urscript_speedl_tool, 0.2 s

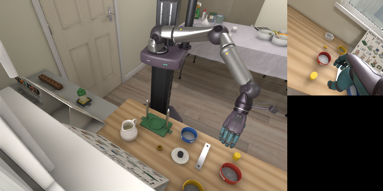R 405 649 432, 6 100 -7, -62 -2 -78, 52, tips 15 13 125, 21 81 126, 4 80 126, -13 81 121, -28 82 109. Base. Camera 771, 0 66 75, 100 0 0

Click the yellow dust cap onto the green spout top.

speedl(in_tool([0.123, -0.020, 0.110, 0.09, -0.23, -0.64]), a=5)
rq_move(116)
set_thumb([0.000, 0.000, 0.000])
set_index([0.000, 0.000, 0.000])
set_middle([0.000, 0.000, 0.000])
set_ring([0.000, 0.000, 0.000])
set_little([0.000, 0.000, 0.000])
set_base([0.000, 0.000, 0.00])
